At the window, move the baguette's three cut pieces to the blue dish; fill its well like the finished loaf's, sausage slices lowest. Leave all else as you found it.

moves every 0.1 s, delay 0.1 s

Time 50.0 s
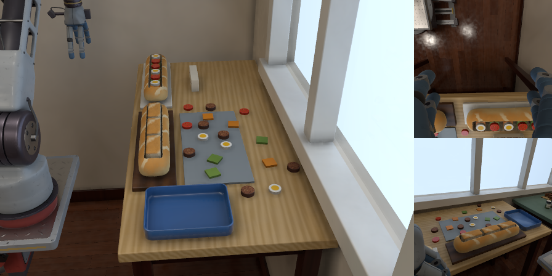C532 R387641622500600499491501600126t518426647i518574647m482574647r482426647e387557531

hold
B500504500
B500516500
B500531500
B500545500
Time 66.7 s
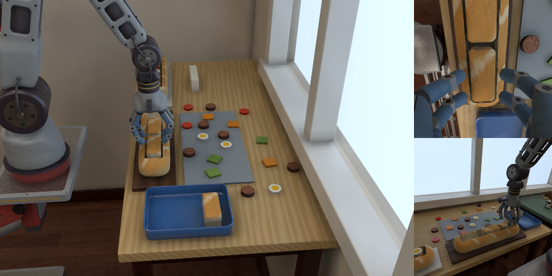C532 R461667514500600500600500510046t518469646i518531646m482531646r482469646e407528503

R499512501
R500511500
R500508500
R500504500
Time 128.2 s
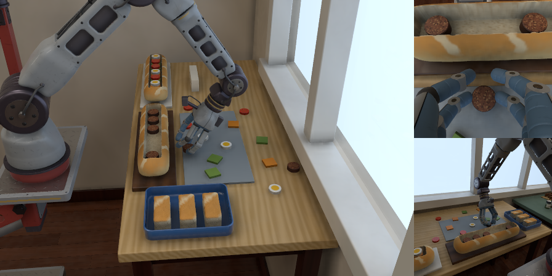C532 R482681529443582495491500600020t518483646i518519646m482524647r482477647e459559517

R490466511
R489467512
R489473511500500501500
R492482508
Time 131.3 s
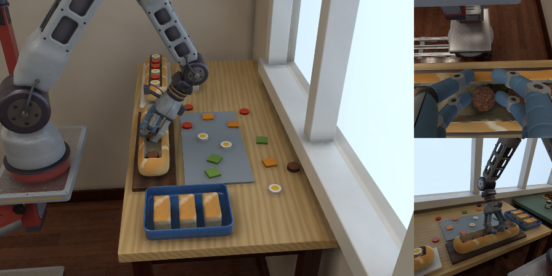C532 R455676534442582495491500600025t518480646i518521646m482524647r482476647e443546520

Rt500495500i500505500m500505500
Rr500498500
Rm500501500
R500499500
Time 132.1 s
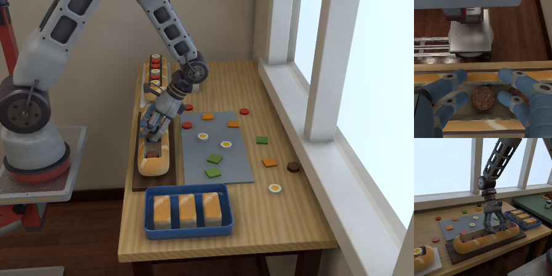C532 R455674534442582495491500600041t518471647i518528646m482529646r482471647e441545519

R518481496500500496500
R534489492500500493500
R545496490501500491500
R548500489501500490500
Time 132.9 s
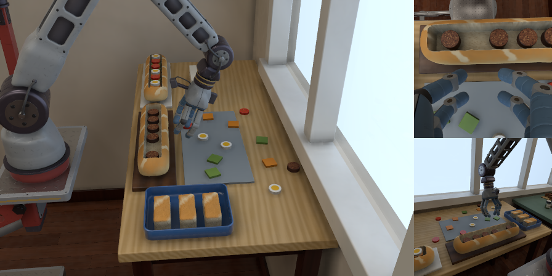C532 R485667527461592496490500600041t518471647i518528646m482529646r482471647e443545513

R549506489501500488500
R549507489501500488500
R548507489501500489500
R549508489501500489500
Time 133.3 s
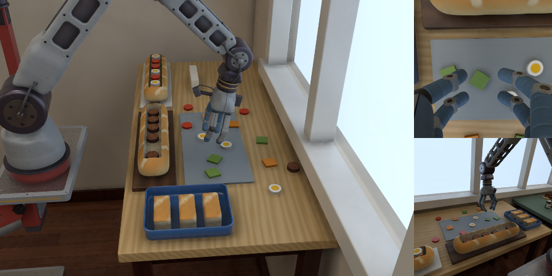C532 R506670523476597498490500600041t518471647i518528646m482529646r482471647e450549510

R549509489501500489500
R548510489501500489500
R548511490501500489500
R548511490501500489500
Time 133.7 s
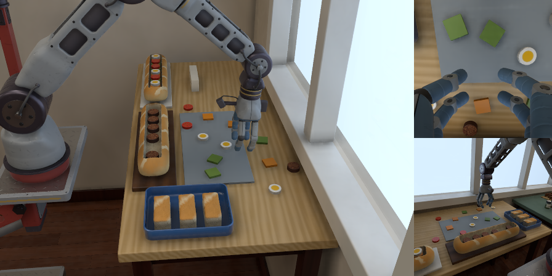C532 R528674518492600499490500600041t518471647i518528646m482529646r482471647e458556508

R546512490500500489500
R542512490500500490500
R535513492501500491500
R528513494501500493500
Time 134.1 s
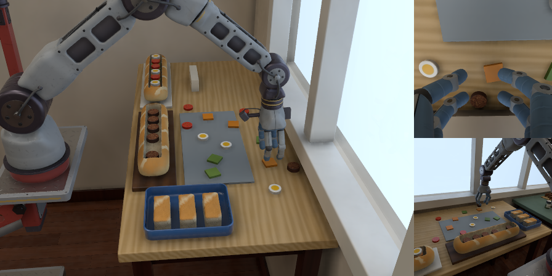C532 R549679513507600500490501600041t518471647i518528646m482529646r482471647e466565506

R519510497
R512507499500500498500
R505503500
hold
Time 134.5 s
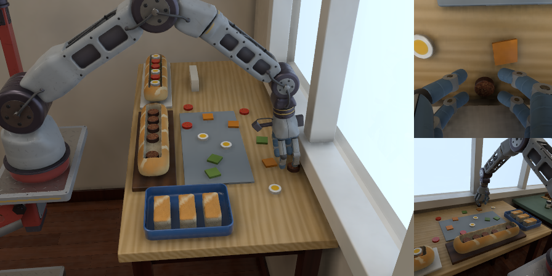C532 R558684511513599501490500600041t518471647i518528646m482529646r482471647e471571505

hold
R500501500t500502500i500499500m500498500r500502500
R500503500t500506500i500495500m500495500r500506500
R501504501t500509500i500492500m500492500r500509500
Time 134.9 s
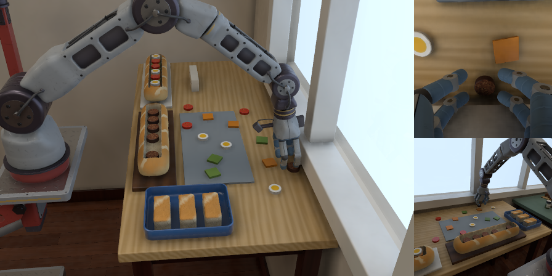C532 R559684511514599501490500600040t518472647i518528646m482528646r482472647e471571505

R502505501t500511500i500489500m500490500r500511500
R502506501t500506500i500489500m500489500r500511500
R501506501t500506500i500495500m500495500r500506500
R501505502i500496500m500495500r500504500
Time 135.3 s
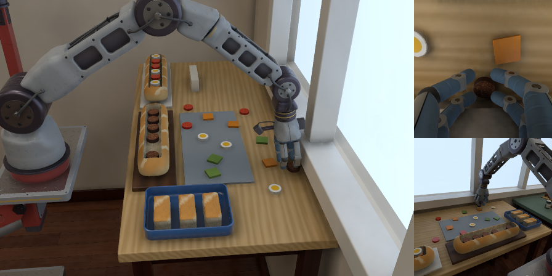C532 R559686512513599501490500600018t518483647i518517647m482518647r482483647e472573505

R501505501t500504499i500497499m500497499r500504499
R501505500t500503499i500496499m500496499r500504499
R501505500t500501500i500499500m500499500r500501500
R501505500t500499500r500499500
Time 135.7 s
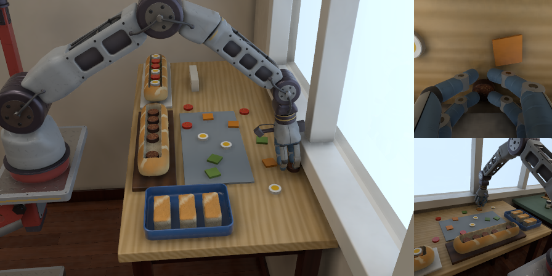C532 R560689512513599501490500600010t518487646i518513646m482514646r482488646e473575505

R500499500r500498501
Rt500499500
hold
hold
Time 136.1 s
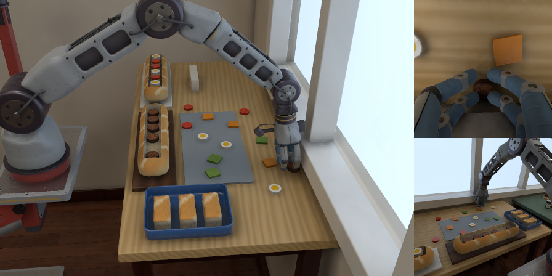C532 R560688512514599501490500600012t518486646i518514646m482514646r482486647e473575505

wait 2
R498501500
R496502498
R494502496
R491502494r500499500
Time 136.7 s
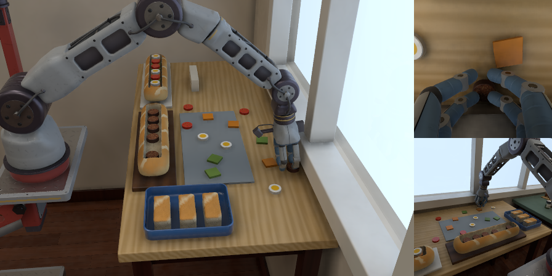C532 R559689512514599501490500599012t518486646i518514646m482514646r482487647e473574505

R488501493
R486501492
R486501491
R485501491
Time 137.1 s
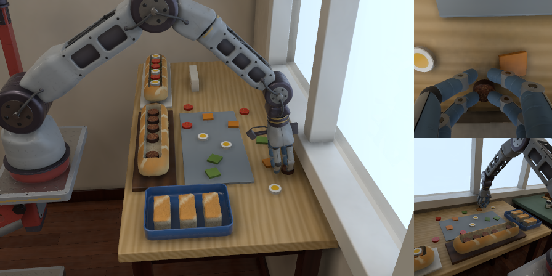C532 R554689509514599501490500600012t518486646i518514646m482514646r482486646e471571504

R485501491
R486501492500500500500m500500501
R488501493
R490501494
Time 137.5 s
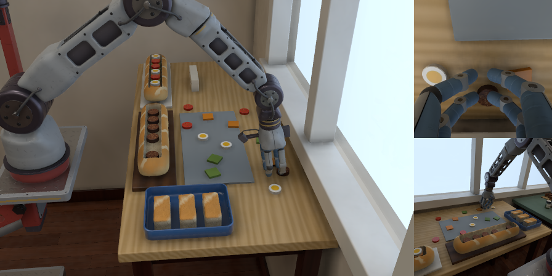C532 R548689505514599501490500600012t518486646i518514646m482513646r482486646e468566501

R493501495
R495501497
hold
hold
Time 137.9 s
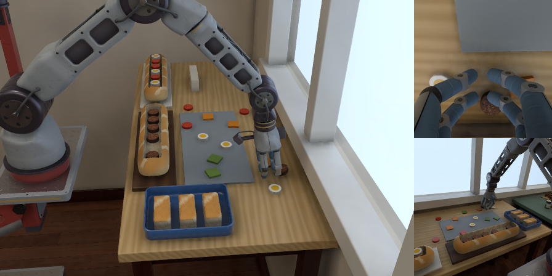C532 R545689503514599501490500599012t518486646i518514646m482514647r482486646e466564500

Rm500501500
hold
R500500500500501500500t500498500i500502500m500503500r500498500
R500495500500502501500t500494500i500506500m500507500r500494500
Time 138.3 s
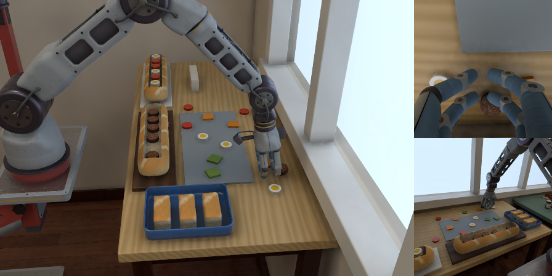C532 R545689503514599501490500600012t518486646i518514646m482514647r482486646e466564500

R500491500500504502500t500491500i500509500m500512500r500491500
R500492502500510504500t500490500i500511500m500511500r500489500
R501495504500518506500t500489500i500512500m500511500r500488500
R501497505501525509500t500491500i500510500m500508500r500490500
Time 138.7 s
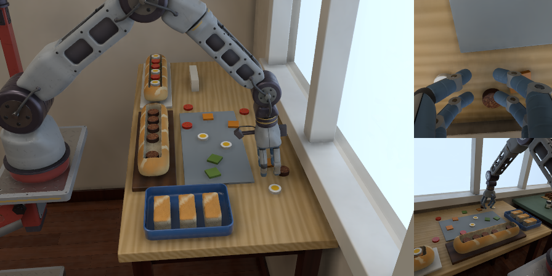C532 R545686504510600500502500600031t518476646i518523646m482525647r482476646e466564501

R501497504502530511500r500494500
R502498504504533511500
R502498504506533511500
R502498503507533510500
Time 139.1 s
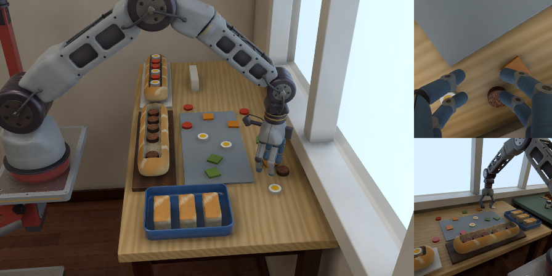C532 R545685506494600503546500589047t518469646i518531646m482531647r482469647e470569501

R502498502508533509500
R503497501509533508500
R503498500510534507500
R502498500511534506500
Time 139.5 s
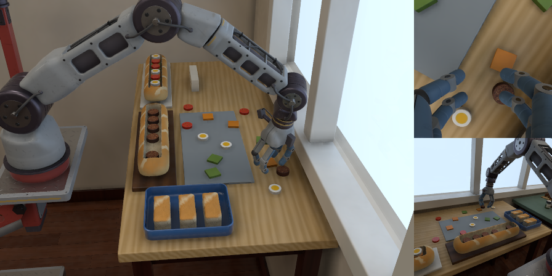C532 R546684507487597520583500555047t518468646i518531646m482531647r482469647e473574497

R502499499512533505500
R502499498512533503500
R501499498512533501500
R500499498512532499500
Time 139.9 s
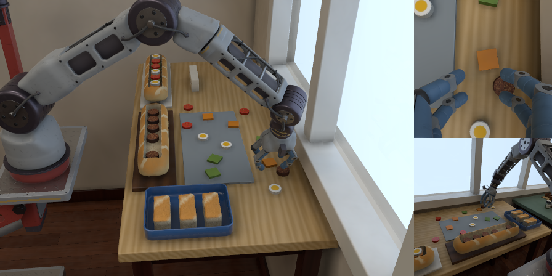C532 R547683508497591541600500507047t518468646i518531646m482531647r482469647e472573490

R500500497511530498500
R500500497509525498500
R500501498507520498500
R503501499504512499500
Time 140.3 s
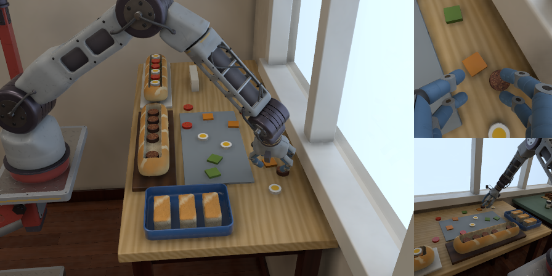C532 R548683507519584552594500466047t518468646i518531646m482531647r482469647e468567485

R506501500502505499500
R506501501
hold
hold
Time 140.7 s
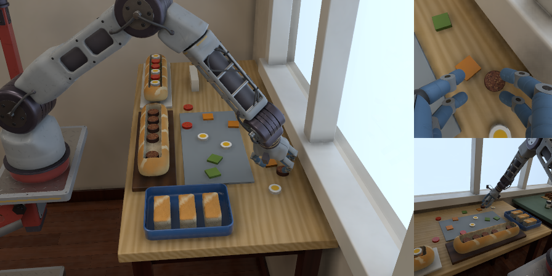C532 R550683507524582552591500458047t518468646i518531646m482531647r482469647e467567485

hold
R500498500499504500500
R502496501499509501500
R503496502499515501500
R504498502498521501500
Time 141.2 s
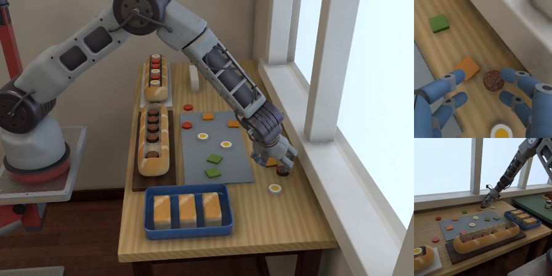C532 R550682507527582550588500453047t518468646i518531646m482531647r482469647e466565486

R505498503497527502500
R507499503497530502500
R506500503497527503500
R505500502497522504500
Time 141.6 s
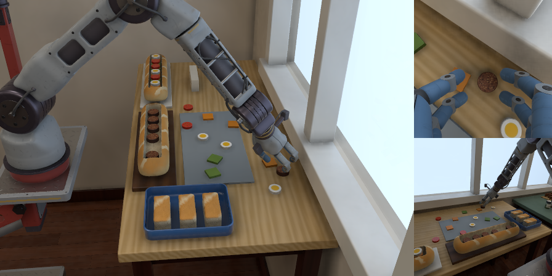C532 R553682508540585534564500423047t518468646i518531646m482531647r482469647e463561492

R505500502497519505500
R505501502498519504500
R504502502499519503500
R503502502500519502500
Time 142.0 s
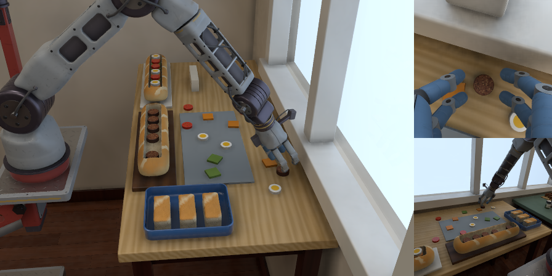C532 R555682508543589517538500407047t518468646i518531646m482531647r482469647e462560497

R503502501500519501500
R503502502500518500500
R503503501500517499500
R504503501500514498500
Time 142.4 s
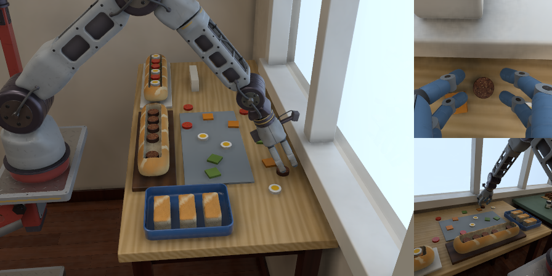C532 R556683508544590505511500401047t518468646i518531646m482531647r482469647e462560502

R505503501500509498500
R503502500500504498500
hold
hold
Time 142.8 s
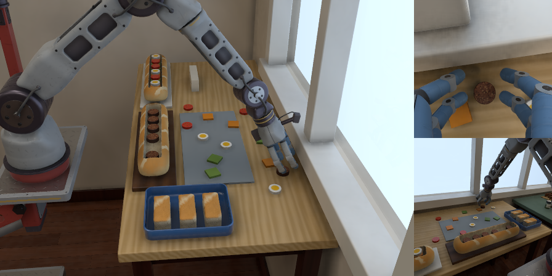C532 R558684508547588498497500400047t518468646i518531646m482531647r482469647e463561504

hold
R502504499
R503509498
R503510498
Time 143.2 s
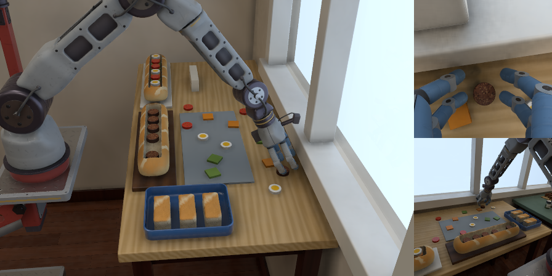C532 R559685508547588498497499400047t518468646i518531646m482531647r482469647e464562504

R502507499
R501505500
R501503500
hold
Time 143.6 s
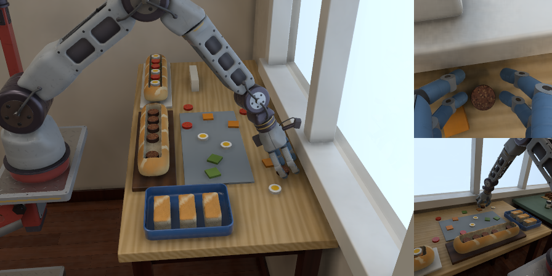C532 R559688508547588498497499400047t518468646i518531646m482531647r482469647e466564504

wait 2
Rt500503500i500497500m500496500r500503500
R500500500501500500500t500507500i500493500m500493500r500507500
Rt500510500i500490500m500490500r500510500
Rt500511500i500489500m500489500r500511500
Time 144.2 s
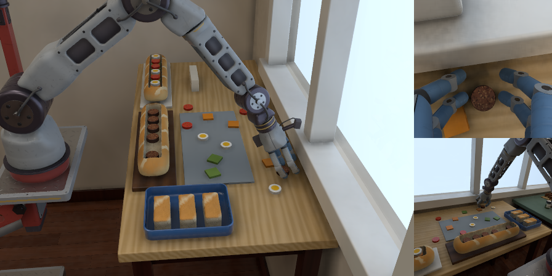C532 R560688508547588498497500400042t518471646i518529646m482529647r482471647e466565504

Rt500502499i500496499m500496499r500504499
hold
Rm500497498
hold
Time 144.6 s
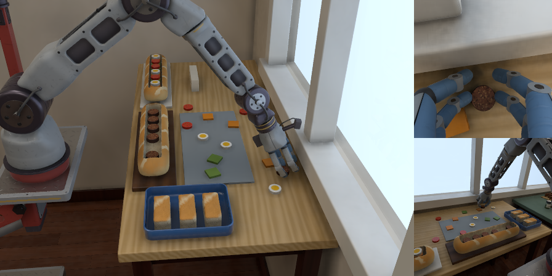C532 R560688508547588499497500400027t518478646i518521646m482524647r482476647e466564504

Ri500501500
hold
R498498500500500501500
R496496500500500502500
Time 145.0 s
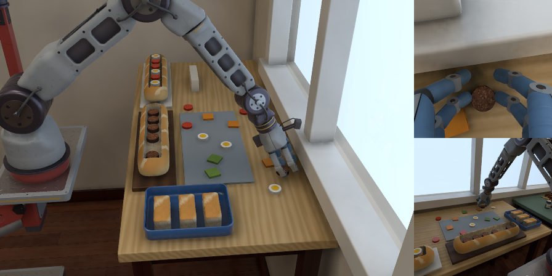C532 R560688508547588499497500400030t518477645i518522646m482524646r482475646e466564504

R493492500499496503500
R490488501499491503500
R487487502500486502500
R485490504500483501500
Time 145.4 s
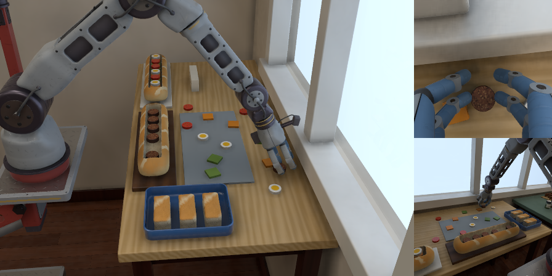C532 R556685508544590501503500400030t518477645i518522646m482524646r482475646e464561503

R485491505500481501500
R484492505500480500500
R483493504500479498500
R482493504501479498500
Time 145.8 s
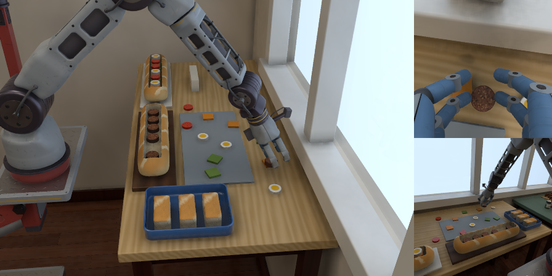C532 R550681510541590513530500405030t518477645i518522646m482524646r482475646e459556500

R481492504501477498500
R476491505502471497500
R472490507502466497500
R470490508502464499500
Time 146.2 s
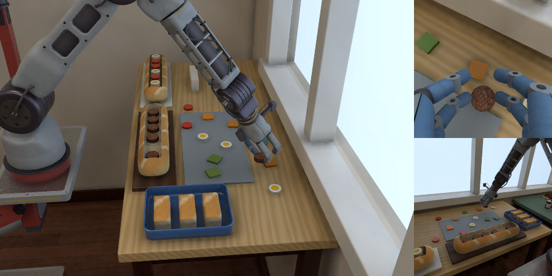C532 R541677513537588529562500422030t518477645i518522646m482524646r482475646e455552496

R470490508501463500500
R470490506501462500500
R469491506501463500500
R469492507500463500500
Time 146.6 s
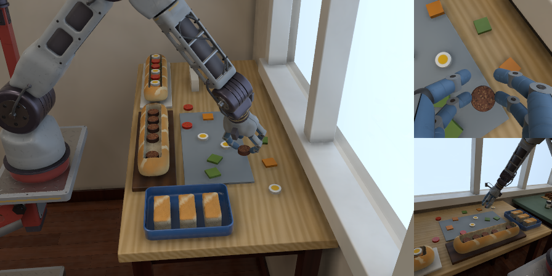C532 R527673517518587547594500465030t518477645i518522646m482524646r482475646e452550493

R469492507500463501500
R470492506500463501500
R470492505501463501500
R470492505501463501500
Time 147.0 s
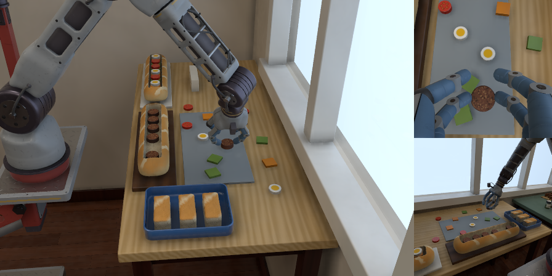C532 R512669520490586550598500520030t518477645i518522646m482524646r482475646e451549493

R470493505500463501500
R470493506500463501500
R470493505500464501500
R470493505500464501500
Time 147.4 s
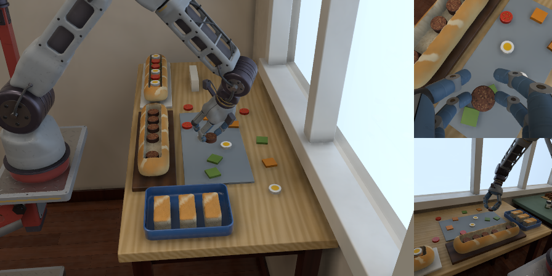C532 R498666522465586538573500569030t518477645i518522646m482524646r482475646e451549498

R471494505500464501500
R473496505500465502500
R475497504500468501500
R479498503500473501500
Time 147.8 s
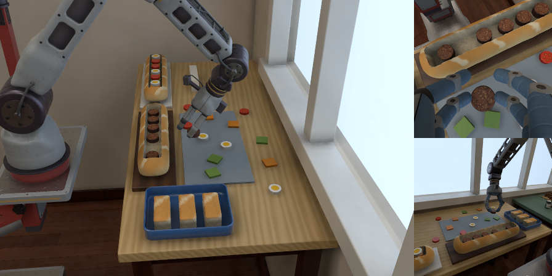C532 R485663523449585514527500596030t518477645i518522646m482524646r482475646e448547506

R483499503500479501500
R489503502500485501500
R493503501500491500500
R497502501
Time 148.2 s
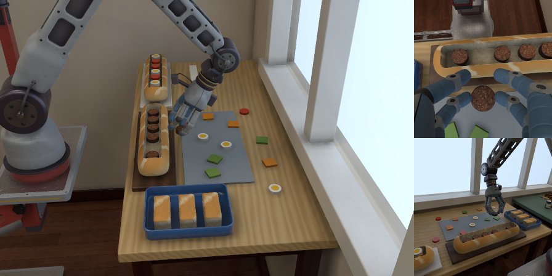C532 R478663524446584497494500600030t518477645i518522646m482524646r482475646e445545511

R499500500499499500500
hold
hold
hold
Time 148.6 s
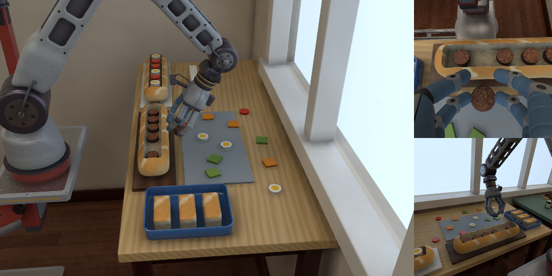C532 R477663524446584494490500600030t518477645i518522646m482524646r482475646e444545512

hold
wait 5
R494500500
R488499499
R480499498
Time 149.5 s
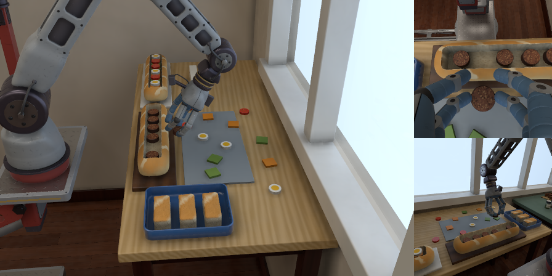C532 R475663524446584495490500600030t518477645i518522646m482524646r482475646e444545512

R474501498
R467503498
R463507497
R470514497
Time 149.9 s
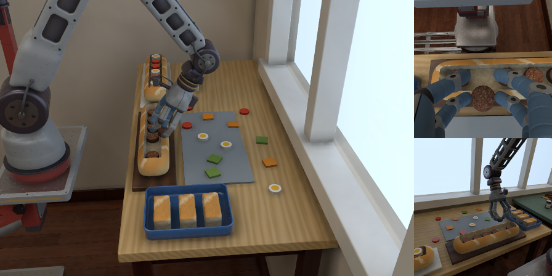C532 R463664523447584494490500600030t518477645i518522646m482524646r482475646e438541511

R482521498
R492523500
R498519500
R500513500
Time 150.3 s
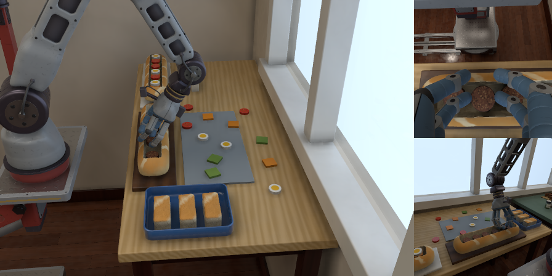C532 R456673522446584494490500600030t518477645i518522646m482524646r482475646e438541512

R500507500
hold
hold
hold
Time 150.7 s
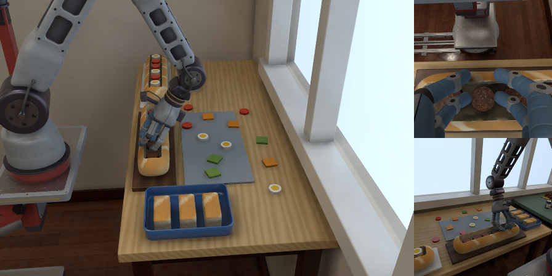C532 R456675522446584495490500600030t518477645i518522646m482524646r482475646e441543513

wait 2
Rt500498501i500502501m500499500r500501500
Rt500496501i500505501m500503500r500498500
Rt500495501i500506501m500505500r500496500
Rr500496500
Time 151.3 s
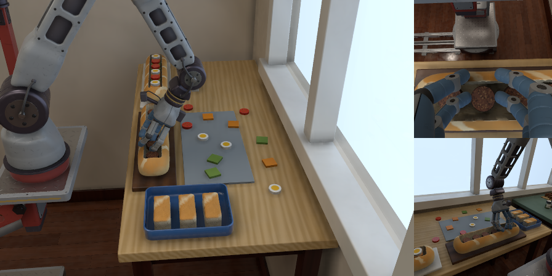C532 R456675522446584495490500600035t518474646i518525646m482525646r482475646e441543513

Rr500496500
R500499500r500498500
R500495500
R501489500
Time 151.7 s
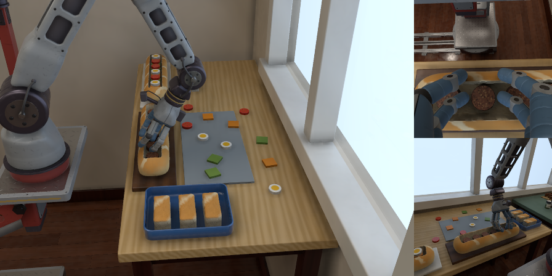C532 R456675522446584495490500600041t518472647i518528647m482528646r482471646e441543513

R502481500
R509479499501500499500
R525486499501499496500
R541496499501498494500
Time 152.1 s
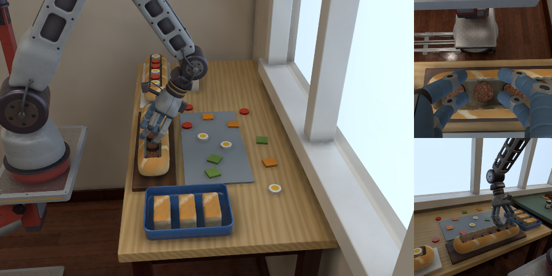C532 R459668522448585495490500600041t518472647i518528647m482529646r482471646e436540511

R549502498501497494500
R552506498501497493500
R553508498501497492500
R552508498501497492500
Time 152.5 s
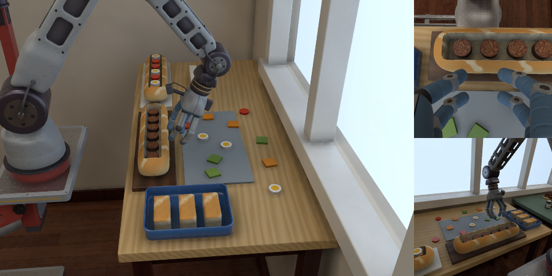C532 R481669521457590495486499599041t518472647i518528647m482529646r482471646e443544511

R552509498501497492500
R552510498501497492500
R552512498501497492500
R552512498501497492500
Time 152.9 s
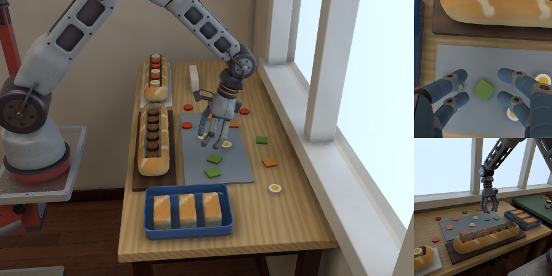C532 R504673520467594494482500598041t518472647i518528647m482529646r482471646e453552511

R551513498501497492500
R550514498502497492500
R549515498502498492500
R545514498501498493500
